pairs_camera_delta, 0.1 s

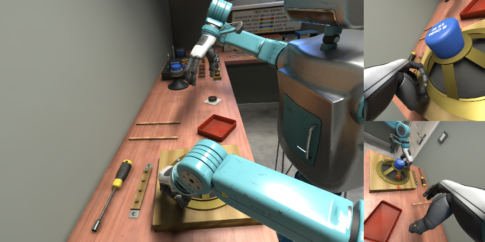R 73 -154 699, 10 84 53, -76 40 -50, 81, tips 15 -1 124, 21 94 126, 4 95 126. L -10 200 503, 10 84 53, 72 31 -63, 0, tips 10 -38 106, 26 -55 108, 7 -44 76. Base. Camera 1310, -10 -84 -53

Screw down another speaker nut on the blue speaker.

R: position x=+0 y=+0 z=+0 grip=+1 thumb thumb_x=+0 thumb_y=+0 thumb_z=+0 index index_x=+0 index_y=+0 index_z=+0 middle middle_x=+0 middle_y=+1 middle_z=+0 | L: position x=+0 y=+0 z=+1 rotation rx=+0.0 ry=+0.1 rz=+0.0 grip=+2 thumb thumb_x=-1 thumb_y=+3 thumb_z=+0 index index_x=+2 index_y=-5 index_z=+0 middle middle_x=+0 middle_y=+0 middle_z=-1
